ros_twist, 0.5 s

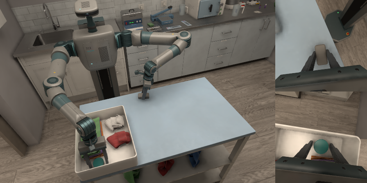R 863 -117 870, 24 0 -97, 0 -100 0, 76. L 410 258 859, -6 -23 -97, -96 26 0, 45. Base. Camera 1361 31 1761, -74 15 -66, 26 96 -7

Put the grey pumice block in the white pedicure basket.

right_twist: {linear: {x: -0.008, y: 0.000, z: 0.036}, angular: {x: 0.00, y: 0.00, z: 0.00}}
right_gripper: {position: 0.076}
left_twist: {linear: {x: 0.002, y: 0.000, z: 0.000}, angular: {x: 0.00, y: 0.00, z: 0.00}}
left_gripper: {position: 0.042}
cmd_vel: {linear: {x: 0.000, y: 0.000}, angular: {z: 0.000}}
